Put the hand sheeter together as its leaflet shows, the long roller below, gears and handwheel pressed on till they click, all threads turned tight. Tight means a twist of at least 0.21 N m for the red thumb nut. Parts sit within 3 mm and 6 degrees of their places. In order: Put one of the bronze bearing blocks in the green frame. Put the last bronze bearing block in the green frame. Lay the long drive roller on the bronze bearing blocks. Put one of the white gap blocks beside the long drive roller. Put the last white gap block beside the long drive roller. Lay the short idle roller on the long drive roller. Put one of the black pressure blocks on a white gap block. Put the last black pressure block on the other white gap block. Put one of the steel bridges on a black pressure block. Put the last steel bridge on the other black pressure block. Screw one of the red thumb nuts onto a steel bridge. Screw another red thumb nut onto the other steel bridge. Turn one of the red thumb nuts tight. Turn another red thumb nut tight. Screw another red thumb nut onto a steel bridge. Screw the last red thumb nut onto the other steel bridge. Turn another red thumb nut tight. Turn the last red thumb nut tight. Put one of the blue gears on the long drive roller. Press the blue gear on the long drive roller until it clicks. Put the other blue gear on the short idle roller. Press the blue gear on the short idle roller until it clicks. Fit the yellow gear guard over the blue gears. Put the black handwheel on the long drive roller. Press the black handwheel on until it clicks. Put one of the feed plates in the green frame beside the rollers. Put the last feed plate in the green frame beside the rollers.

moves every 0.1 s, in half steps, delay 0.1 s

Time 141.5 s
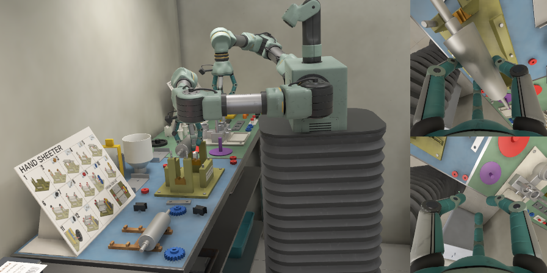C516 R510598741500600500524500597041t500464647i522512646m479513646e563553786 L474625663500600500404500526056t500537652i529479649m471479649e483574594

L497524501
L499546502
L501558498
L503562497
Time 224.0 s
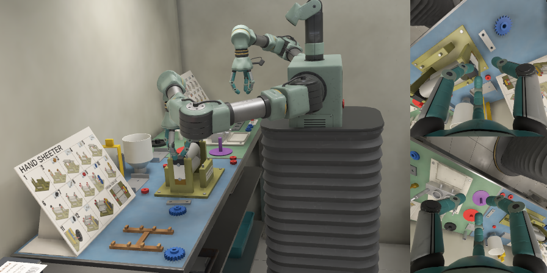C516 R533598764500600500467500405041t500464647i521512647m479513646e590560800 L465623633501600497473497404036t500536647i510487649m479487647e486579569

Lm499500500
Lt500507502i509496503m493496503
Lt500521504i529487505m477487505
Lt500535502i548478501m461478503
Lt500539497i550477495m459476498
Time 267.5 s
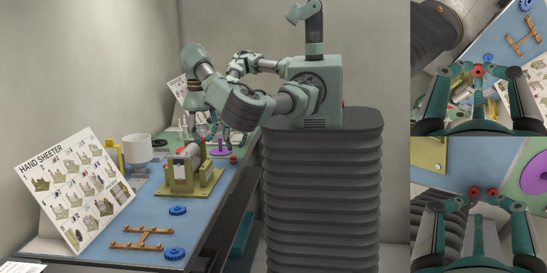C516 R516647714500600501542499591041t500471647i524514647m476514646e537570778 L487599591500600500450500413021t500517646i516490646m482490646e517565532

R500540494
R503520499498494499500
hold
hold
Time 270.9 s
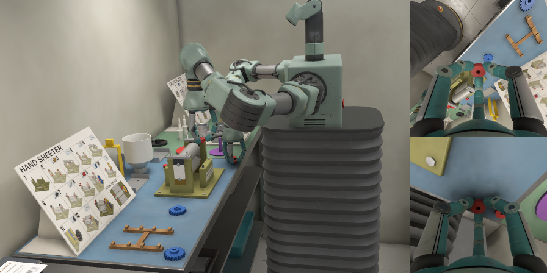C516 R515662712499600500527500596022t500481646i516509647m483510646e534579776 L487599591500600500450500413022t500518647i516491646m482490646e516565532

R500474500500496500500m514491492 L498504521500494500500t500487494i485508492
R498448499500490500500 L492510542500486500500
R491426494500472500500 L484516565500476500500
R486420488500454500500 L479520578500466500500
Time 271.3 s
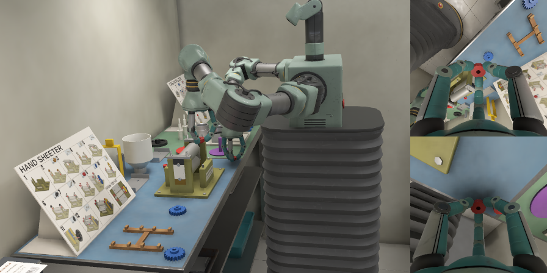C516 R515656712499600501523500597022t500481646i516509647m483510646e534576776 L486600596500600500455500411022t500518647i516491646m482491646e513565534

R478420480500438500500 L475524587500456500500
R473424476500430500500 L476526592500450500500
R470432473500426500500 L476526592500446500500
R468438472501424498500 L476526592499444502500
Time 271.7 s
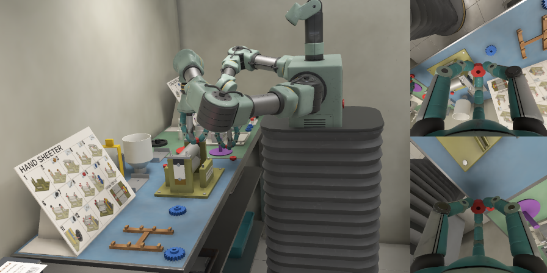C516 R510642709499600500483499599022t500481646i516509647m483510646e532563773 L481605612500600500482500402022t500518647i516491646m482491646e501568546

R469442470501424498500 L476528592499446502500
R467446469500424500500 L476530590500448500500
R465448469498424499500 L478534586500454500500e454526581
R463450468498424499500 L480536576500462500500m516508491e465524570
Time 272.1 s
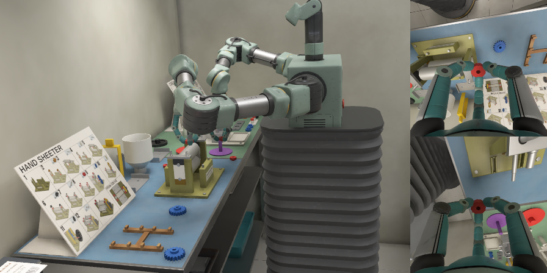C516 R504632703500600500439499579022t500481646i516509647m483510646e529553766 L476611628501600499516499401021t500517647i516491646m482491646e490573562

R462448467500422500500 L486536555499474502500
R462450465499424502500 L493532534499486502500
R459446462499424502500i483492490 L498518514502494501500
R456448459500426500500 L502508505502498501500
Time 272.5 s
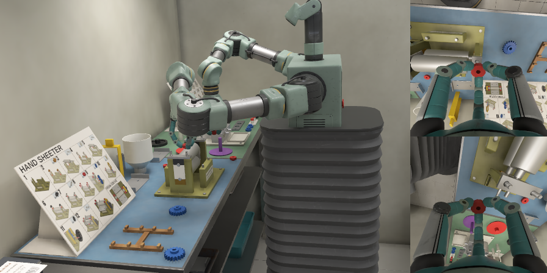C516 R496622697500600500409500541022t500481646i516509647m483510646e526545759 L473618638501600498532498405021t500517647i516491646m483490646e485577572

R451454456500432500500 L502500501
R451468456500442500500
R463496468499460502500
R480518481499478502500
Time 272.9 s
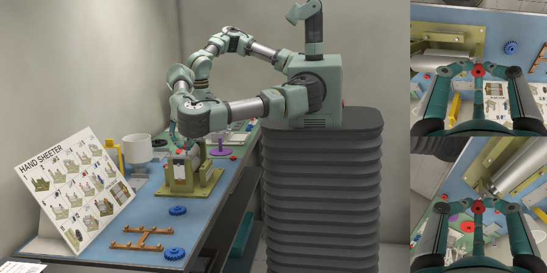C516 R487615688500600500400500501022t500481646i515509646m483509646e522540749 L473618638500600499532499405021t500517647i516491646m483490645e485578572

R491522494
hold
Ri485492491m515491492
hold
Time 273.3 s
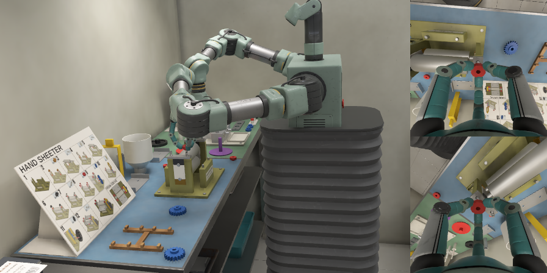C516 R484619687500600499400500494022t500481646i515509646m483509646e520542746 L472619638500600499532499405021t500517647i516491646m483490645e485578572

hold
hold
R504498502t500508496i490494495m510494495
hold
hold
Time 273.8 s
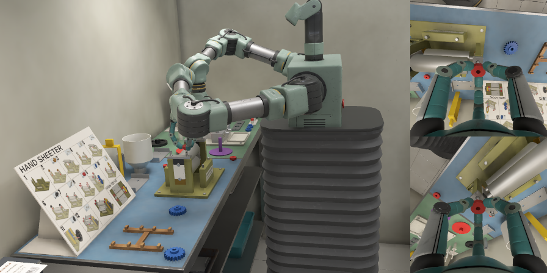C516 R485619687500600499400500495022t500481646i515509646m483509646e520542746 L473618638500600499532499405021t500517647i516491646m483490645e485578572

hold
hold
R504500500503498497500
R504502500504498495500
R504506500504498495500
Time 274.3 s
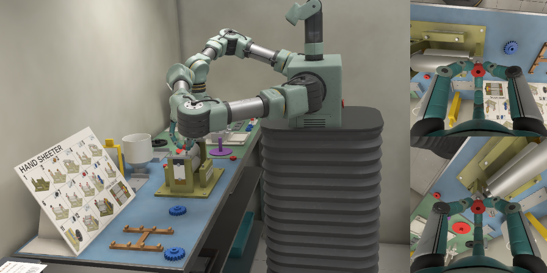C516 R485619687500600500400500494022t500480646i516509646m482509646e520542746 L473618638500600499532499405021t500517647i516491646m483490645e485578572

R503508499
R503508499
R504508502
R504508502
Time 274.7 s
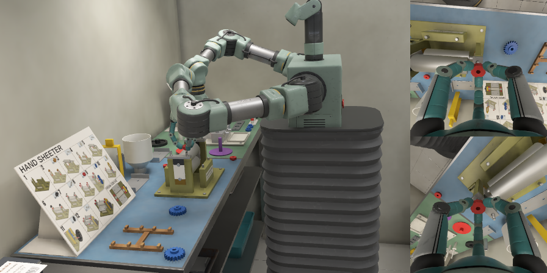C516 R485620686502600502400502493022t500480646i516509646m482509646e519543744 L472618638500600499532499405021t500517647i516491646m483490645e485578572

R504510502
R504510502 Lt500486493m515508492
R504508502
R504508502
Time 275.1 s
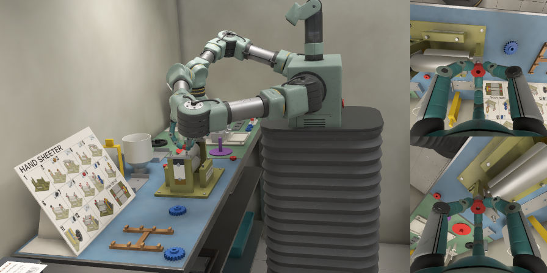C516 R485623686502600502400502493022t500480646i516509646m482509646e518544744 L473618638500600499532499405021t500517646i516491646m482490646e485578572

R504508502
hold
R504504502t500510496i487493494m513493494
Rt500511496i486492493m514492493
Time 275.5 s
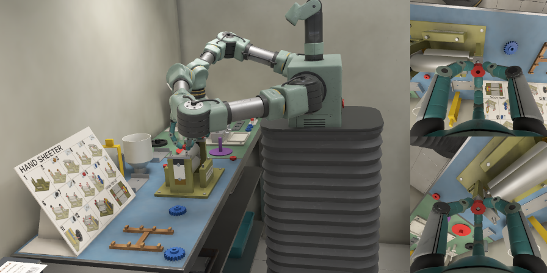C516 R485624686502600502400502493022t500481646i516509646m482510646e518545744 L473618638500600499532499405021t500517646i516491646m482490646e485578572

Rt500512495i484491492m516491492
R502498501500500500500
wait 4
L504498502
L504502502498500499500
L501508503
L501510503
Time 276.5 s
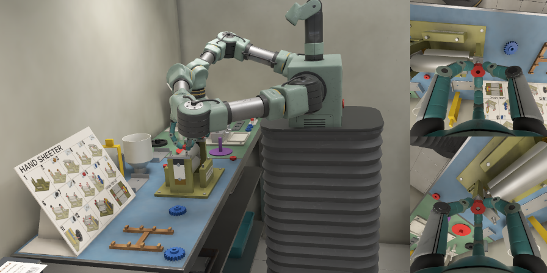C516 R485623686502600502400502493022t500481646i515509646m482509646e518545744 L473619638500600499532499405021t500517646i516491646m482490646e485578572

L502510501
L504508502
L504510502
L502510501
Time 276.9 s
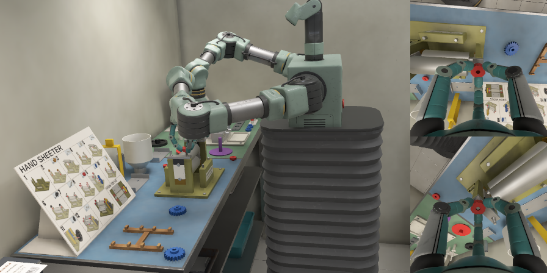C516 R485623686502600502400502493022t500481646i515509646m482509646e518545744 L473621638501600499532498405021t500517646i516491646m482490646e485580573

L502510501
L504508502
L504506502
hold
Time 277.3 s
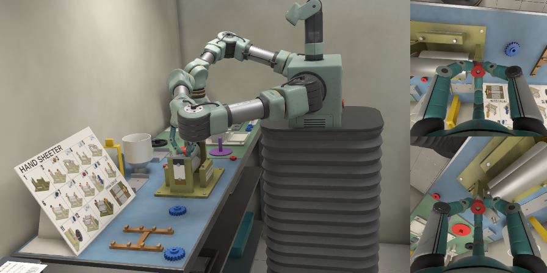C516 R485623686502600502400502493022t500481646i515509646m482509646e518545744 L472623638501600499532498405021t500517646i516491646m482490646e485581572

hold
L502498501
hold
hold
hold
L502498501
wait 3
R501500503500546500500 L502500501500546500500
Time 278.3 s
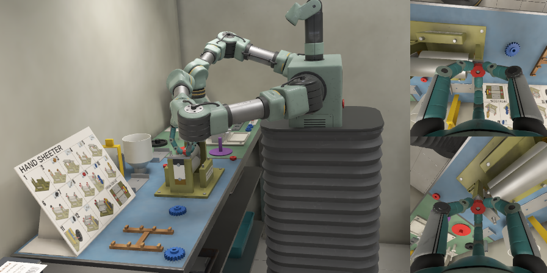C516 R485623686502600502400502493022t500481646i515509646m482509646e518545744 L472623638501600499532498405021t500517646i516490646m482490646e485581572

R501500503500592500500 L502504501500592500500
R501500503500624500500 L502504501500622500500
R501500503500630500500 L502502501500630500500
R501500503500630500500 L502502501500632500500
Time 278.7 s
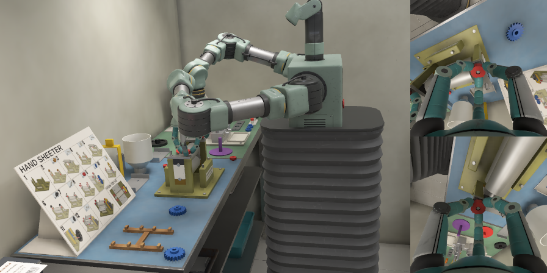C516 R485623687503600501412502548022t500481646i516508646m483510646e518546745 L472623638500600499477499403021t500517646i516490646m482490646e485578571

R501500503500630500500 L501502503500632500500
R503500503500630500500 L501502503500630500500
R503500503500630500500 L501502503500630500500
R503500503500630500500 L501502503500630500500
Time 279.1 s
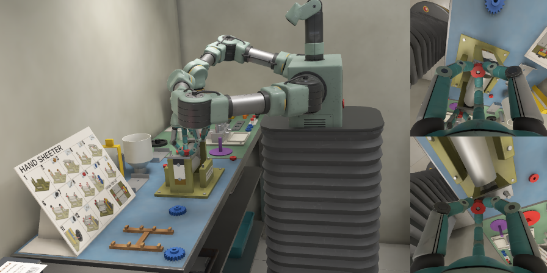C516 R485624687502600498476502597022t500481646i516508646m483510646e518549747 L472623638499600499412499452021t500517646i516490646m482490645e485572570

R503500503500630500500 L503502503500632500500
R503500503500630500500 L503502503500632500500i485511492m516508493
R503500503500630500500 L503502503500632500500
R503500503500630500500i483493491m514490492 L503502503500630500500
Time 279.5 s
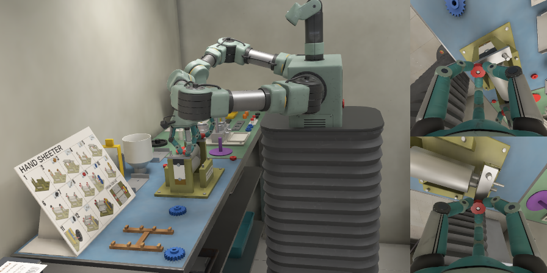C516 R485624687501600497556502583022t500481646i516508646m483510646e518551749 L472623638499600500406499533021t500517646i516490646m482490646e486567570

R503500503500630500500 L503502503500630500500
R504500502500630500500 L505502504500632500500
R504500502500630500500 L505502504500632500500
R504500502500630500500 L506502502500632500500
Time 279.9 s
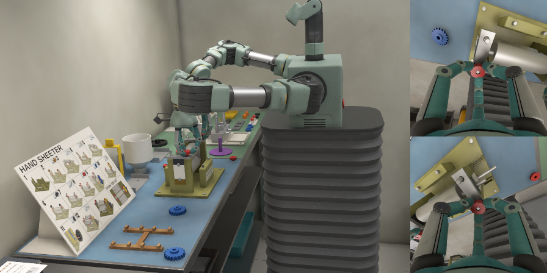C516 R485624687498600498599502514022t500481646i515509646m482509646e518554750 L472623639499600501461499592021t500517646i516490646m482490646e487562570

R504500502500630500500 L506502502500630500500
R504500500500630500500 L506504502500630500500
R504500500500630500500 L506502502500632500500
R503500499500630500500 L504502502500632500500
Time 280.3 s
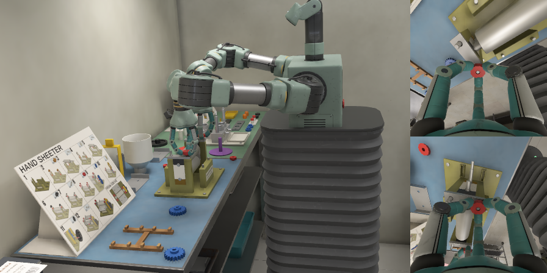C516 R485624687497600499577502436022t500481646i515509646m482509646e518557751 L472624639500600501542499591021t500517646i516490646m482490646e487559570

R503500499500630500500 L504502502500632500500
R503500499500632500500 L504502500500630500500t500488495m516508492
R502500501500630500500i485491492m516491492 L504504500500630500500
R502500501500630500500 L504502500500630500500
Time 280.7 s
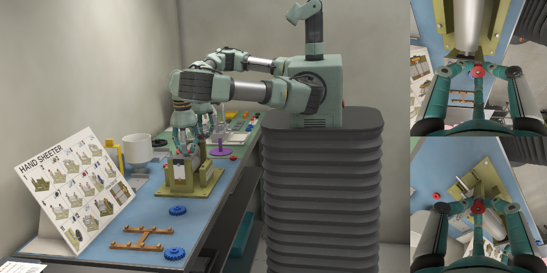C516 R485624687498600502504502400022t500481646i515509646m482509646e516561750 L472624639501600501595499530021t500517646i516490646m482490646e488555571

R502500501500622500500 L504502500498624499500
R502500501500584500500 L504502502498586499500
R502500501500540500500
L504502502500512500500
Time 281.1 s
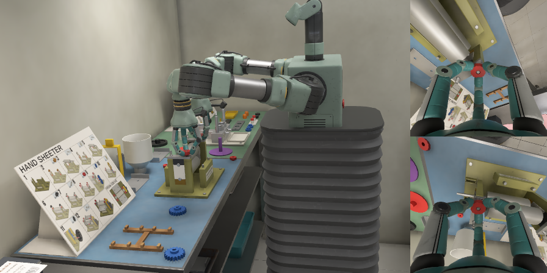C516 R485624687499600503441502419022t500481646i515509646m483510646e515565749 L473624639501600499594498465021t500517646i516491646m482490646e488552572

hold
hold
L502498501
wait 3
L502498501
Ri483493492m514490492
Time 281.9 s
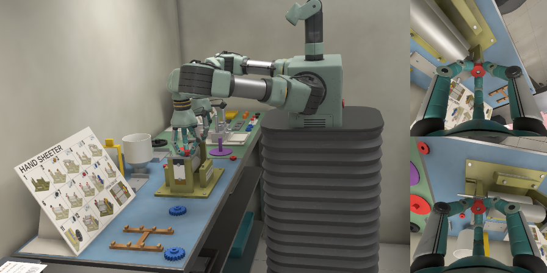C516 R485624687499600503440502420022t500481646i516509646m483510646e515565749 L472623639502600499593498462021t500517646i516491646m482490646e488552572

hold
hold
Rt500511495i484492492 Li485509492m515508493
Rt500505498i492496497m507496497 L504500502t500494498i493504497m507504497
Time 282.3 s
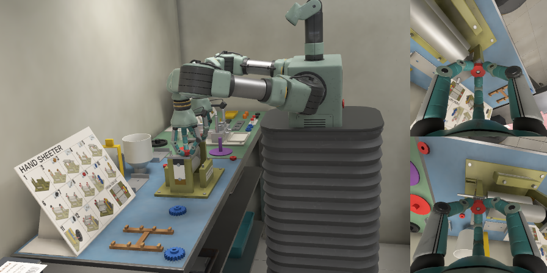C516 R485624687499600503440502420023t500481646i515509646m482510646e515565749 L472623639501600499593498462022t500518647i517491646m482490646e488551572

Rt500499500i500500501m500501500 L504502502t500501500i500500501m500500501
Rt500498500i501501500m499501500 L504504502t500502500i501499500m499499500
Rt500497500i502501500m498501500 Lt500503500i502499500m498499500
Rt500497500i503502499m497501500 Lt500503499i503498499m497498499
Rt500496500i506503500m496502500 Lt500507500i505497500m495497500
R504496502500500500500m497502500
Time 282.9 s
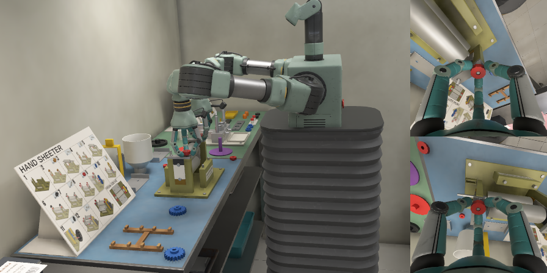C516 R485624687500600503440502420029t500477646i518511646m479511646e515566749 L472624639502600499593498462029t500521646i519489646m479488646e488552572

Rt500498500 Lm499499500
Rt500499500 L504496502
Rt500499500 Lm501500500
R502498501
hold
R504498502498472499500 L504498502500472500500
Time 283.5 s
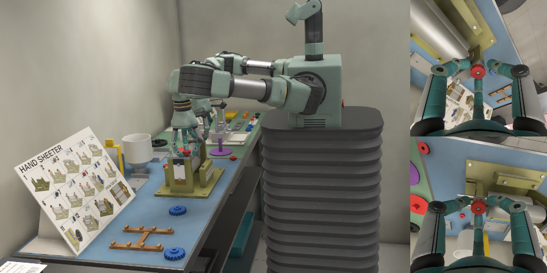C516 R485624687500600503440502420037t500474646i523513647m477513646e515565749 L473624639502600499593498462037t500527647i523487647m477486646e488552572

R504498502498428499500 L503498503500428500500
R505498504500392500500 L503498503500392500500
R503496503500376500500 L501496503500376500500
R503496503500374500500 L500496500499374502500
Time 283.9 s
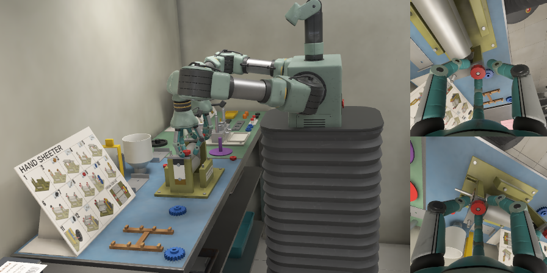C516 R485624687499600502473502404037t500474646i523513647m477513646e516563749 L473624639502600500600498499037t500527647i523487647m477486646e488554571

R504496502498374499500 L502496501499374502500
R503498503500374500500 L502498501499374502500
R503496503500374500500 L501498503500372500500
R503498503500374500500 L502498501500372500500
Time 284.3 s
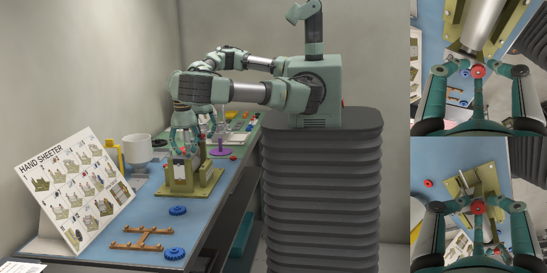C516 R485624687498600501551502414037t500474646i523513647m477513646e517559750 L472624639501600501570499572037t500527647i523487647m477486646e487557570

R503496503500374500500 L502496501500374500500
R501496503500372500500 L503496499498374499500
R502496501500372500500 L502496501498374499500
R502498501500372500500 L502498501498372499500
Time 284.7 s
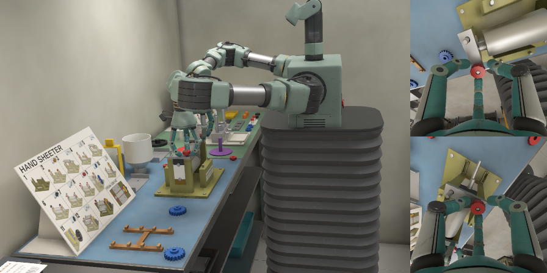C516 R485624687498600499598501478037t500474646i523513647m477513646e518555750 L472624639500600501496499600037t500527647i523487647m477486646e487561570

R502498501500374500500 L502498501499372502500
R502498501500374500500 L504498500499374502500
R502496501500374500500 L504496500500374500500
R502496501500374500500 L504496500498374499500
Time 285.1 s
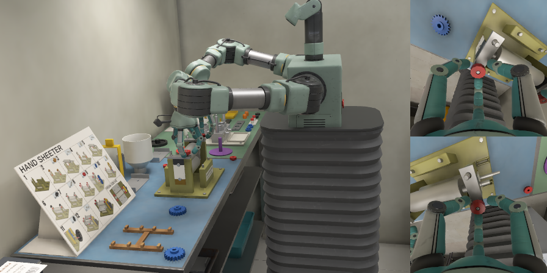C516 R485624687499600499583501556037t500474646i523513647m477513646e518552749 L472624639500600500424499565037t500527647i523487647m477486646e486565570

R502496501500374500500 L504498502498374499500
R502498501502372501500 L504498502498374499500
R502498501499372502500 L504498502500372500500
R504496500500372500500 L502496501499372502500
